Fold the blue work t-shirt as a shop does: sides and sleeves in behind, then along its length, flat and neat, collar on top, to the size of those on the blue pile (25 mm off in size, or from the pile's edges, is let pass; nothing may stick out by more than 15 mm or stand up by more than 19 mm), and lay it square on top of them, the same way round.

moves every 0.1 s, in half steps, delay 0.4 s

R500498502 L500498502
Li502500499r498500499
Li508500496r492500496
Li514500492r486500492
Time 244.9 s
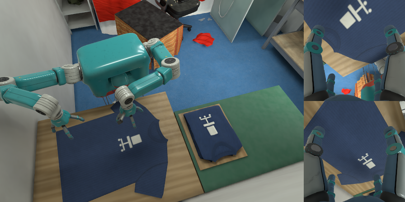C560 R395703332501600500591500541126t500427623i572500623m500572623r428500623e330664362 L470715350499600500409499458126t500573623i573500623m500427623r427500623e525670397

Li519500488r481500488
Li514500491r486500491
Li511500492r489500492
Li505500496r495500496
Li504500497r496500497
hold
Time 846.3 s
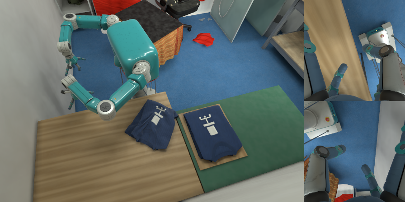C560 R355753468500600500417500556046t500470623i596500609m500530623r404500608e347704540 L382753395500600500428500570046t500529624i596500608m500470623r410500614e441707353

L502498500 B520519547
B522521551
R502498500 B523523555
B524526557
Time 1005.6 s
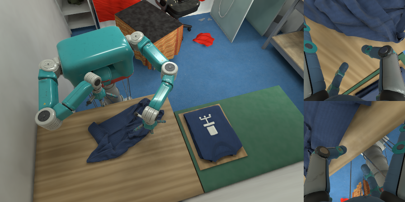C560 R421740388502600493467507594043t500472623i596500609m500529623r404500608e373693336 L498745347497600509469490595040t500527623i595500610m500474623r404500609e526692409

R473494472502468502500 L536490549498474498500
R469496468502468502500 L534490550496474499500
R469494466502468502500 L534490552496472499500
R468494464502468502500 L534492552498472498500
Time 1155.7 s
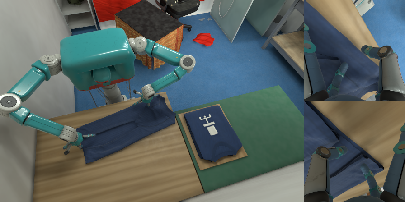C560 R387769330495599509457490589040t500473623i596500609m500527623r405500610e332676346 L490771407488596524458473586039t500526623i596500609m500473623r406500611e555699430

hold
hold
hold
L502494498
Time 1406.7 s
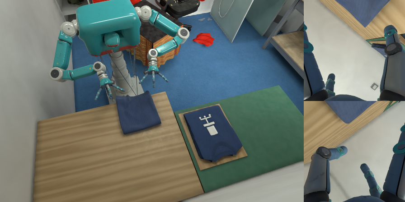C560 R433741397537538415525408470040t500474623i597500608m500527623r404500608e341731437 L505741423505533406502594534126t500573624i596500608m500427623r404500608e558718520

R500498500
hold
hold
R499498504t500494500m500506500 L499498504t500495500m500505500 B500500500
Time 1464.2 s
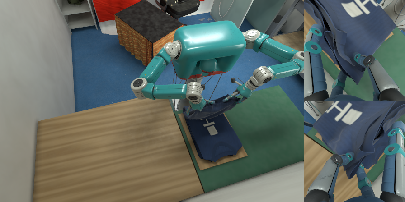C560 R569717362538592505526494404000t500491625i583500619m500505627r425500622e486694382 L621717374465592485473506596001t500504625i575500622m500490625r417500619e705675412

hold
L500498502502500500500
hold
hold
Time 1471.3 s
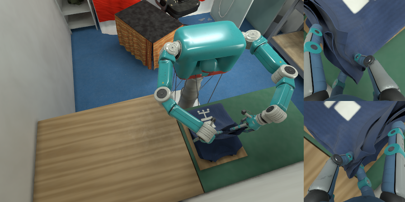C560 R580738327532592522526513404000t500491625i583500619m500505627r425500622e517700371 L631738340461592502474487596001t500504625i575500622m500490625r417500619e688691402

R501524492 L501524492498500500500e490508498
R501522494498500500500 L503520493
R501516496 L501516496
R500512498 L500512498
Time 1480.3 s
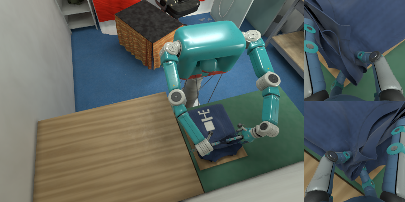C560 R582762319532591526526518405009t500485622i588500615m500507623r413500615e536706372 L634762332459591506474482595012t500513623i588500615m500488622r411500614e671703399

Rt500516493i503500497m500477491r502500502 Lr497500497
Rt500524485i499500500m500466478r505500504 Lt500499500m500501500
Rt500520488i496500503m500472481r505500504
Rt500508496i496500503m500488493r505500504
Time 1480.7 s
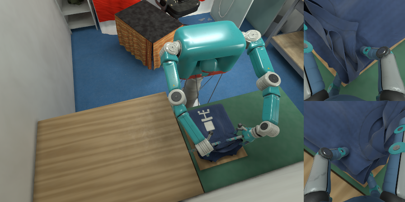C560 R582761319531591526526518405030t500478623i592500612m500522622r404500609e536706372 L634761332459591506474482595031t500522623i596500609m500478623r406500610e672703399

Rt500503500i497500502m500494499r505500504
R498496500t500500501m500499501r505500504
Rt500500502m500500502r506500504
Ri501500499m500501502r505500504
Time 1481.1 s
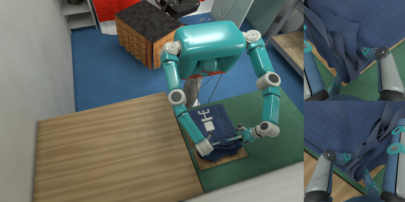C560 R582761319532591526526518405003t500490617i588500616m500507616r408500612e536706372 L634761332459591506474482595029t500521623i596500608m500478623r404500609e672703399

Rt500501501i503500498m500501502r503500502
Ri505500496m500501502r501500500
Rt500500501i507500495m500502502r497500498
Ri508500494
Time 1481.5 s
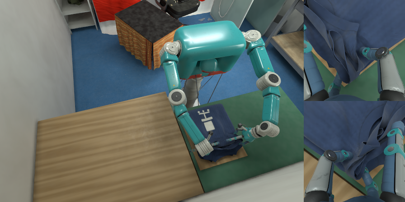C560 R582761319532591526526518405007t500488621i583500619m500508619r414500617e537705372 L634761332459591506474482595029t500521623i596500608m500478623r404500608e672703399

Ri508500494r496500497
Ri508500494r496500497
Rr496500497
Ri506500495m500501500r496500497
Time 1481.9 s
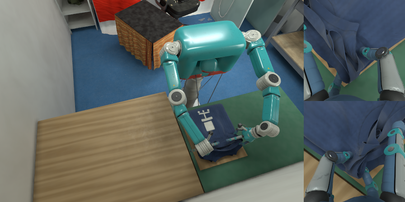C560 R582761319532591526526518405009t500488622i584500618m500511622r415500617e537705372 L634761332459591506474482595029t500521623i596500608m500478623r404500608e672703399

Ri505500496
Rm500501501r497500498
Rt500499501
Rt500499500i503500498
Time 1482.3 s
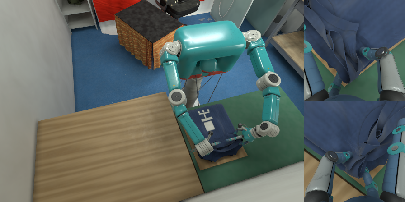C560 R582761319532591526526518405010t500488622i590500614m500511622r410500613e537705372 L634761332459591506474482595029t500521623i596500608m500478623r404500608e672703399

Rr498500498
hold
Rt500501500
Rt500500501i502500498r497500497 Lt500505500m500495500
Rt500494501m500506501r498500498 Lt500513500m500487500
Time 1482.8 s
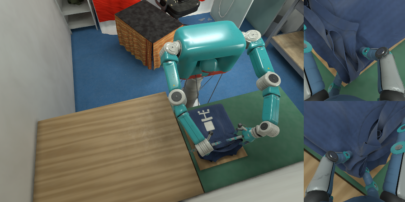C560 R582761319532591526526518405012t500487623i594500611m500513623r406500611e537705372 L634761332459591506474482595029t500521623i596500608m500478623r404500608e672703399

Rt500485501i503500497m500515501
Rt500480500m500520500
Rm500517500r496500496
hold
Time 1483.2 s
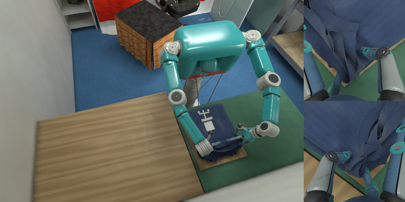C560 R582761319532591526526518405012t500487623i593500611m500513623r407500612e537705372 L634761332459591506474482595034t500524623i596500608m500476623r404500608e672703399

hold
hold
hold
R500496502498500498500 L500498500
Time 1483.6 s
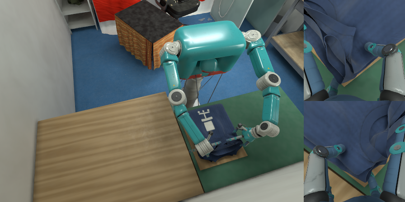C560 R582761319532591526526518405050t500467623i593500611m500531624r408500612e537705372 L634761332459591506474482595055t500534623i596500608m500466623r404500608e672703399

L500498500498500498500
R500498500498500498500 L498496500496500499500
R502496498496500499500 L502496498496500499500
R501494496494500499500 L503496495494500499500
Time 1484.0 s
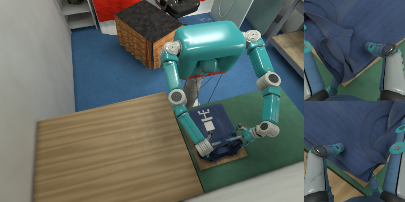C560 R582761319532591526526518405055t500466623i593500611m500534624r408500612e537706372 L634761332459591506474482595055t500534623i596500608m500465623r404500608e672703399

R501494494494500499500 L499496494494500499500
R501496494492500499500 L501496494494500499500
R503496493491500497500 L501496494491500497500
R501496492491500497500 L503496491491500497500
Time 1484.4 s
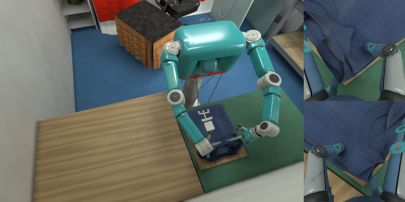C560 R582761318533592523527515405055t500466623i593500611m500535624r408500612e535706372 L634761331460592504474485595055t500534623i596500608m500465623r404500608e672703399

R503496491491500497500 L503496491491500497500
R503496491491500497500 L503496491491500497500
R503496491491500497500 L503496491492502499500
R503494491492500499500 L503496491492500499500
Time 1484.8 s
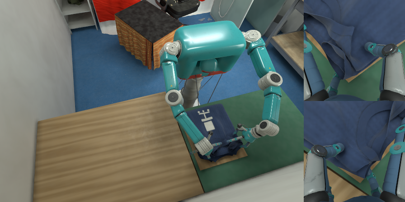C560 R582761316534592518527509404055t500466623i593500611m500535624r408500612e532707372 L634761329462592498474491596055t500534623i596500608m500465623r404500608e674703399

R503496491494500499500 L503496491491500497500
R503496491493500497500 L503496491491500497500
R505496491491500497500 L503496491491500497500
R502496490491500497500e494494499 L503496491492500499500
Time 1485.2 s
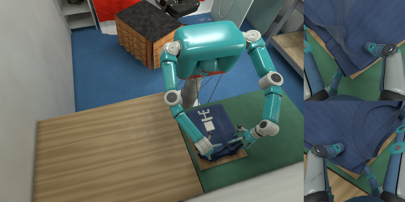C560 R583761314536593511527502404055t500466623i593500611m500535624r408500612e530707372 L635761326463593492474498596055t500534623i596500608m500465623r404500608e676703399

R503496491491500497500 L502496490492500499500
R503494491491500497500 L505496491493500497500
R503498491494500499500 L503496491493500497500
R501496494494500499500 L501496494494500499500
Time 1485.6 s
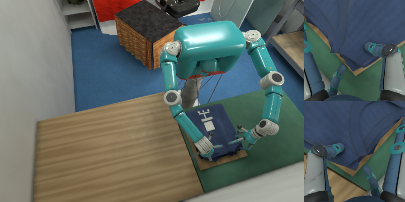C560 R584761311537593507527497404055t500466623i593500611m500535624r408500612e530707372 L636761324465593487474503596055t500534623i596500608m500465623r404500608e676702400

R503496495 L501496496496500499500
L502496498
R502496500498500500500 L500496500498500500500
hold
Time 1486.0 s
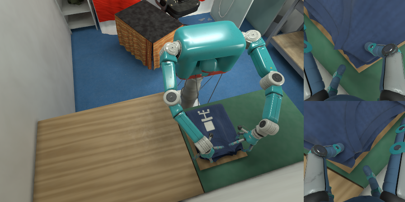C560 R585760309539592501527490404055t500466623i593500611m500535624r408500612e529707372 L636760321466592482474509596055t500534623i596500608m500465623r404500608e677702400

hold
hold
hold
hold
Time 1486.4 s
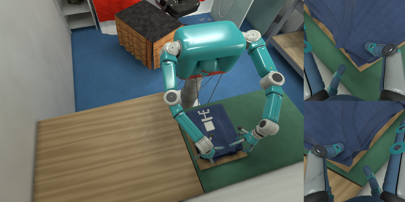C560 R585760308539592500526489404055t500466623i593500611m500535624r408500612e530706372 L637760321467592481474511596055t500534623i596500608m500465623r404500608e677702400

hold
hold
hold
hold
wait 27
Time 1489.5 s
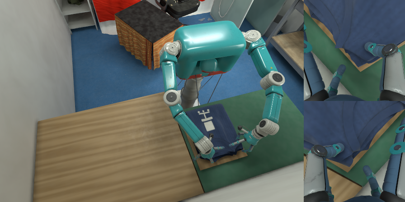C560 R585760308538592500526489404055t500466623i593500611m500535624r408500612e529706372 L637760321466592481474511596055t500534623i596500608m500465623r404500608e677702400

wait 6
R498494502 L500494502
R498490502 L500490502
R498482502 L500482502
R501476504 L498476502
R501468504 L498468502e506478501
R499464504502500498500 L501464504
R499458506 L501458506
R497456509502500500500 L499458508
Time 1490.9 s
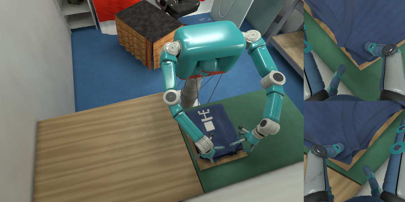C560 R585757308538592500526489404055t500466623i593500611m500535624r408500612e528705371 L637757321466592481474511596055t500534623i596500608m500465623r404500608e678701400

R492454517502500502500 L498454516502500500500
R490454526502500502500 L496454525504500501500
R487456534504500501500 L493454535
R484458541 L492456544504500501500
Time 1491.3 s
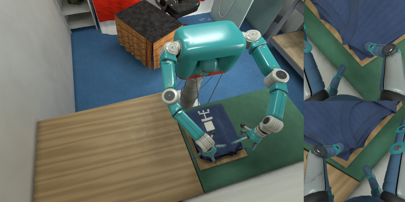C560 R585750309539592501526490404055t500466623i593500611m500535624r408500612e527703371 L637750322466592481474511596055t500534623i596500608m500465623r404500608e680697400

R481460545504500499500 L491460550
R479462550504500499500 L488462552504500499500e534472513
R479466552504500501500 L488464554504500501500
R479468552504500501500 L490468554504500501500
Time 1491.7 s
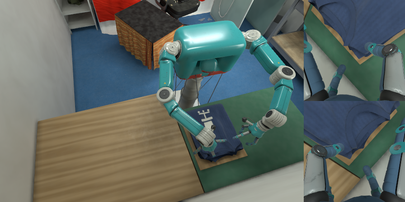C560 R582740316538592503526492404055t500466623i593500611m500535624r408500612e517700371 L635740329466592483474508596055t500534623i596500608m500465623r404500608e688691402

R481474549504500501500 L490474554504500501500
R481476547504500501500 L489476550504500501500
R481478547506500501500 L489478550504500501500
R483478549e465490511 L489478550504500501500
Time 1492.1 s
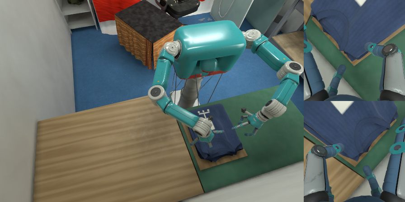C560 R578733325538592505526494404055t500466623i593500611m500535624r408500612e509698373 L633733339465593485474506596055t500534623i596500608m500465623r404500608e694686404

R483480549504500499500e479492505 L487480550504500501500e516484512
R481482551504500501500e468494513 L487482550504500501500e516482512
R482484553504500501500e464490516 L486484553504500501500
R482484553506500501500e468494515 L486486555504500499500
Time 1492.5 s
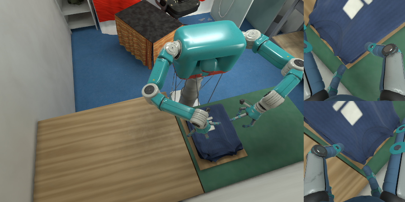C560 R573729336537593508526498404055t500466623i593500611m500535624r408500612e500698375 L631728350464593488473502596055t500534623i596500608m500465623r404500608e700684407

R483484549 L488484552504500501500
R483490549504498499500 L487488550504500501500
R486492543504498499500 L488492544
R489492536504500501500 L490494538502500500500
